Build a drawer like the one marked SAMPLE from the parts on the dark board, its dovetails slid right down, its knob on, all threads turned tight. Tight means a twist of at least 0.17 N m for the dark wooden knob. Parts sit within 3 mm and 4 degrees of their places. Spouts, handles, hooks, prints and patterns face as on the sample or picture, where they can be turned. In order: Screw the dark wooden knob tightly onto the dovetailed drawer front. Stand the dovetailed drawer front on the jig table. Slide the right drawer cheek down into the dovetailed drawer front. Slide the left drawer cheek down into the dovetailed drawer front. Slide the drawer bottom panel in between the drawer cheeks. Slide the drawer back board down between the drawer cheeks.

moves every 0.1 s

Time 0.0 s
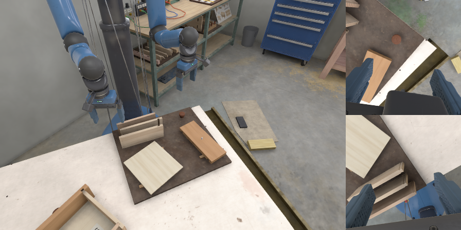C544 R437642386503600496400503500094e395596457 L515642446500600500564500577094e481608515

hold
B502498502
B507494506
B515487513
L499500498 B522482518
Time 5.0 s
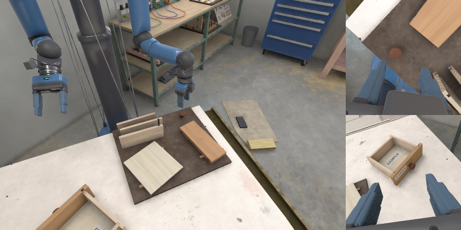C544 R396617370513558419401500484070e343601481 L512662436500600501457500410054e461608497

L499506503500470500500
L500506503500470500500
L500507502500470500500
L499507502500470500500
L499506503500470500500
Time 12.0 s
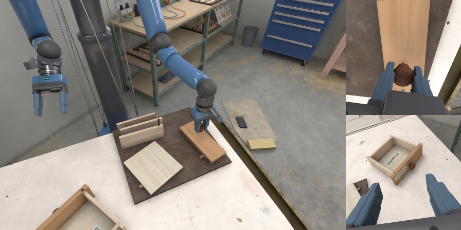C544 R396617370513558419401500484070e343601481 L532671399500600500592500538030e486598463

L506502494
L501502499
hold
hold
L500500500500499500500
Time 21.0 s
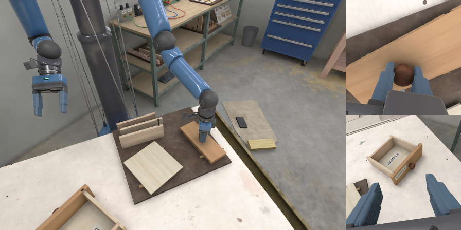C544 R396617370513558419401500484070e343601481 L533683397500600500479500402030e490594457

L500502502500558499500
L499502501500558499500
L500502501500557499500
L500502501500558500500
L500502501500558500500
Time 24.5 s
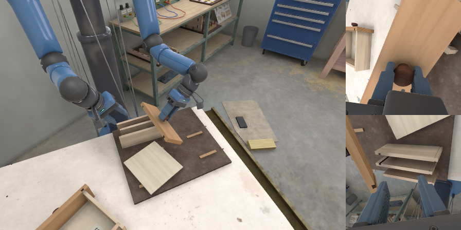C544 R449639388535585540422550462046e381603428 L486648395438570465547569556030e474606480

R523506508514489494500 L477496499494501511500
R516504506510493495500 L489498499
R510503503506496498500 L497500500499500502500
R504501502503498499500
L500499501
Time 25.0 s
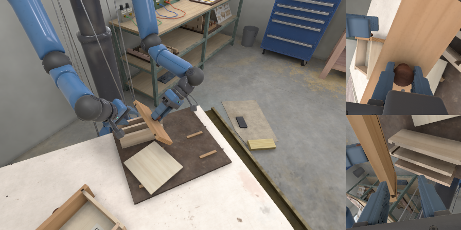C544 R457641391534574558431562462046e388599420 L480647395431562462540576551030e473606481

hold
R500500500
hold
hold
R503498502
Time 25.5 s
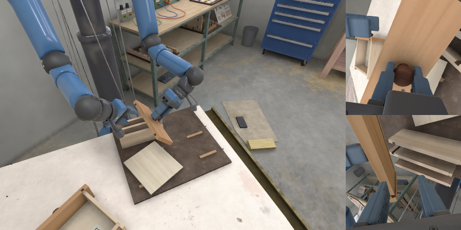C544 R457641391534574558431562462046e388599420 L480647395431562462540576552030e473606482

R506496504
R511494508
R515493511
R515497512
R513502513
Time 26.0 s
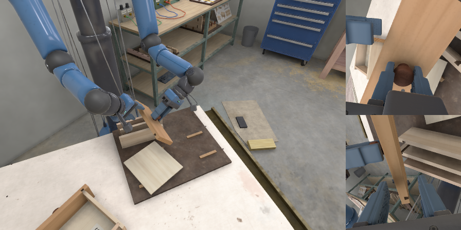C544 R464639396534574558431562462046e390598422 L480647395431562462540576552030e473606481

R510508513
R508513512
R507515512
R507516513
R507515512
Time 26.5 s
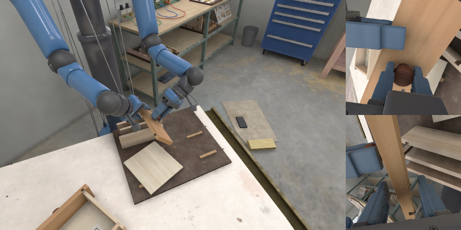C544 R469647403534574558431562462046e391599425 L480647395431562462540576552030e473606481

R506514512
R504510509
R502506505
R501502502
hold
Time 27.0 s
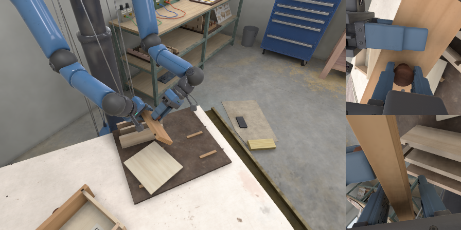C544 R470651407534574558431562462046e392600426 L480647395431562462540576552030e473606482

hold
R500499500499500500460
R500500500499500500460
R500500500500500500460
R500499500500500500461
R500499500
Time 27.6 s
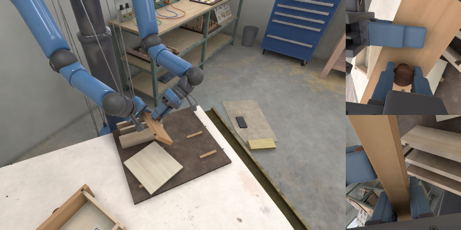C544 R470651406534574558431561461022e392600426 L480647395432562462540576551030e473606482

hold
hold
hold
hold
hold
L500500500500500500513
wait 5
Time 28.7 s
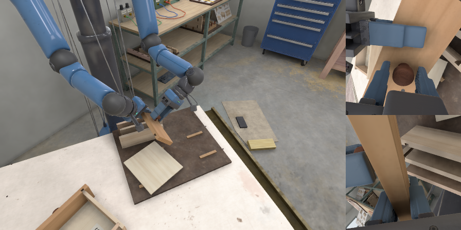C544 R470651406534574558431561462022e392600426 L480647395431562462540576551043e473606481

R500499500500500499500 L499499501506494503500
L499499501517484510500
L500500500527475516500
L500500500534469519500
L500500500538466521500
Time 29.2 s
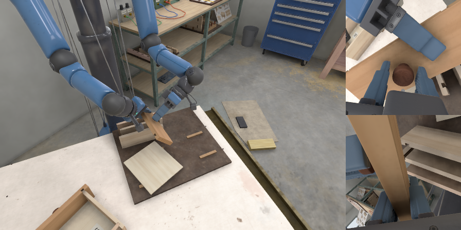C544 R470651406534574558431562462022e392600426 L480647395432562461494548588043e473606482

L500500500539465522500
L500499500539465522500
L499499501539465523500
L499500501539464523500
L500500500539465522500
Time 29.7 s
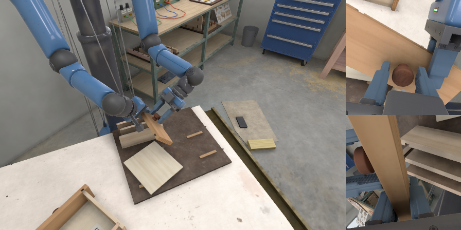C544 R470651406534574558431562462022e392600426 L480647395432562461433467566043e473606482

L500499500539465522500
L500500500540465522500
L500500500539465522500
L500499500539465522500
L500500501539464522500
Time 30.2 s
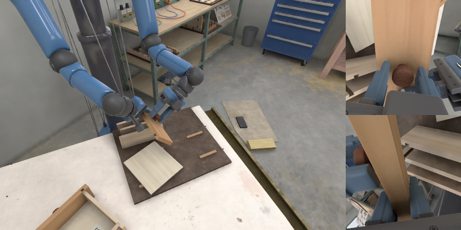C544 R470651406534574558431562462022e392600426 L480647395431562462444422473043e473606481

L500500501539464522500
L499499501539465522500
L499499500539465522500
L500500500539465522500
L500500500539464522500
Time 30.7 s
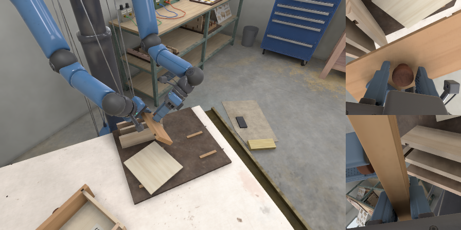C544 R470651406534574558431562462022e392600426 L480647395432562462515461409043e473606482

L500500500539464522500
L500500500539465522500
L500499500539465522500
L500499501539464522500
L499500501539464522500
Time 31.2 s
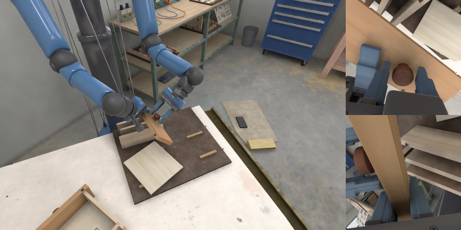C544 R470651406534574558431562462022e392600426 L480647395432562462570542443043e473606482

L499500500539465522500
L500499500536467521500
L500499500532471518500
L500500500522480512494
L500500500510491506500
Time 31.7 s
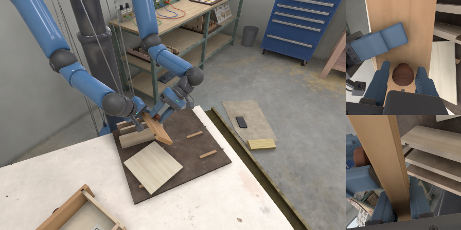C544 R470651406534574558431562462022e392600426 L480647395431562462562577513043e473606481

hold
hold
hold
hold
L499499501500500499494
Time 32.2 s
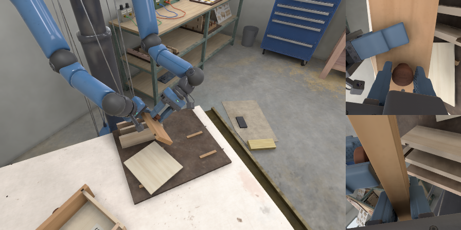C544 R470651406534574558431562462022e392600426 L480647395431562462562577514031e473606481

hold
L500500500500500500494
L500500500
L500500500500500500494
hold
L500500501494506497500
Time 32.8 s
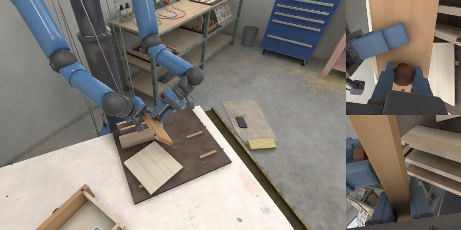C544 R470651406534574558431562462022e392600426 L480647395431562462562577514030e473606481

L500499501483516490500
L499499500472525484500
L499500500465531481500
L500500501462534479500
L500500500461535478500
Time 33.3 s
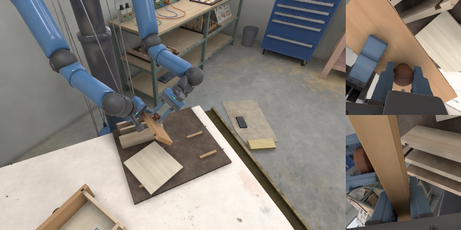C544 R470651407534574558431562461022e392600426 L480647395431562462571545446030e473606482

L500500500461535478500
L500500500460535478500
L500500500460535477500
L500500500461535477500
L500500500461535477500
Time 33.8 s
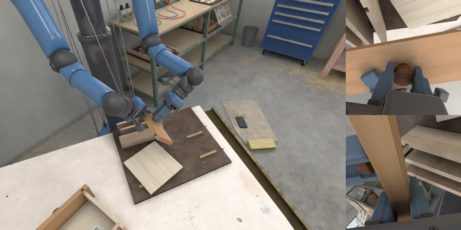C544 R470651406534574558431562461022e392600426 L480647395431562462518464408030e473606481

L500500500460535478500
L500500500460535478500
L500500500460535478500
L500500500460535477500
L500499499460535477500
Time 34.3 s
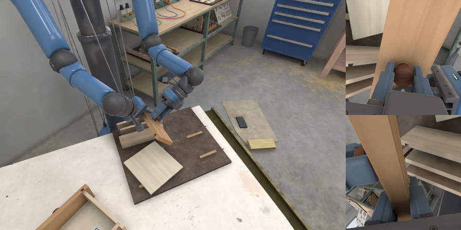C544 R470651406534574558431561461022e392600426 L480647395431562462446421470030e473606482

L500499499460535478500
L500500500460535478500
L500500500460535478500
R500499501 L500499500460535478500
L500499500461535478500
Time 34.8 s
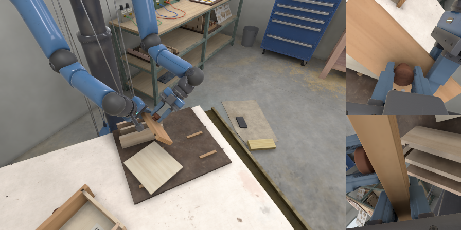C544 R470651406534574558431561461022e392600426 L480647395431562462432464564030e473606481

L499500500461535478500
L499500499460535478500
L499500500460535478500
L500499500460535478500
L500499500460536478500
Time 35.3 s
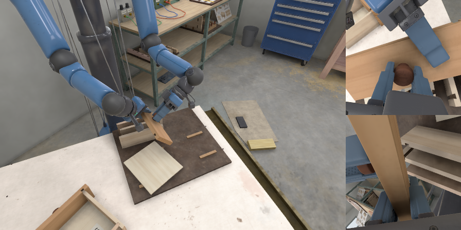C544 R470651406534574558431562461022e392600427 L480648395432562462492545589030e473606482

L499500500463533480500
L499500500468528483500
L499500500478520488500
L500499500490509494500
hold
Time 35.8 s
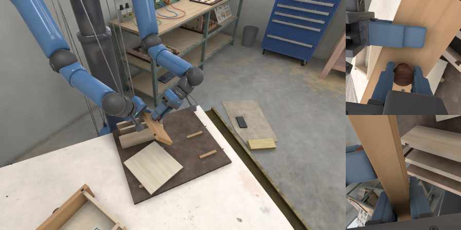C544 R470651407534574558431562462022e392600426 L480647395432562462541576551030e473606481

L499500500499500500500
hold
hold
L500499500500500500512
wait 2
L499500500
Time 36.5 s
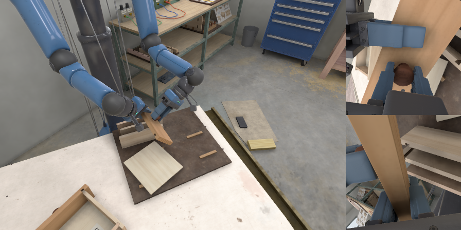C544 R470651406534574558431562462022e392600426 L480647395432562462541576550030e473606481

hold
hold
L500500501506494504500
L500500501517484510500
L500499500528475515500
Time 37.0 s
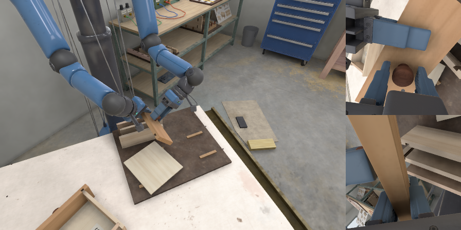C544 R470651407534574558431562462022e392600426 L480648395431562461529572563042e473606482

L500499500535469519500
L500500500538466522500
L500500500539464522500
L500499500539464522500
L499499501539465522500
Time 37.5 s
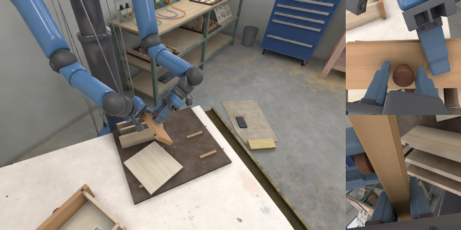C544 R470651407534574558431562462022e392600426 L480647395432562461457509590042e473606482

L500500501539465522500
L500500500539465522500
L500500500540464523500
L500499500540464523500
L500499500539465522500
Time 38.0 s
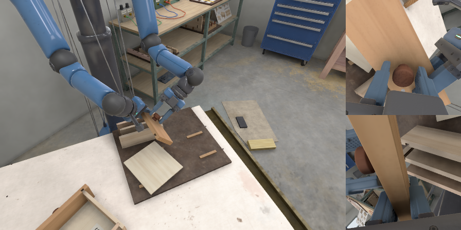C544 R470651407534574558431562462022e392600426 L480648395431562462428434523042e473606482

L500499500539465522500
L499500501539465522500
L499500501539464522500
L500500500539464522500
L500500500539465522500
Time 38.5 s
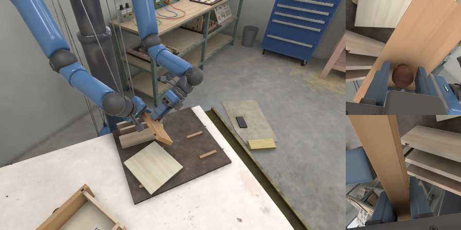C544 R470651407534574558431562462022e392600426 L480648395432562461476431431042e473606482

L500499500539465522500
L500499500539465522500
L500500500539464522500
L500500501540464522500
L499499501539465523500
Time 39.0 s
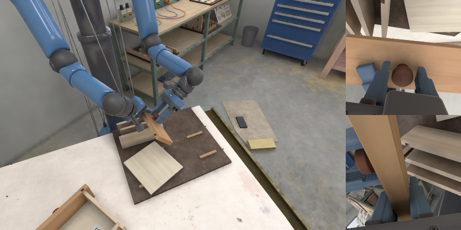C544 R470651407534574558431562462022e392600426 L480648395432562462550502414042e473606482

L499499500539464522500
L500500500539464522500
L500500500539465522500
L500500500537467521500
L500499500532471518500
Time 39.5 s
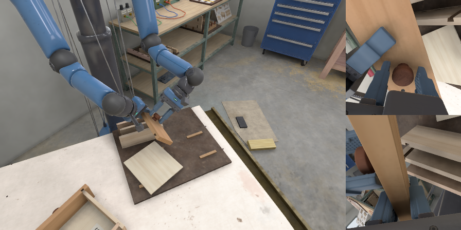C544 R470651407534574558431562462022e392600426 L480648395431562462570570487042e473606481

L500499501522480512494
L500500501510491506500
hold
hold
L499499500500500499494
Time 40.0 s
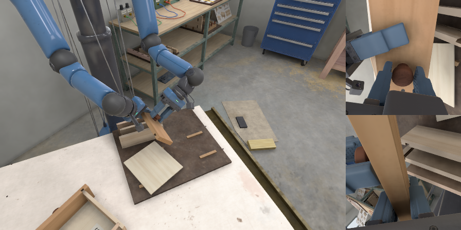C544 R470651407534574558431562462022e392600426 L480648395431562462561578514036e473606481

hold
L500500500500500500494
L500500500
L500499500500500500494
hold
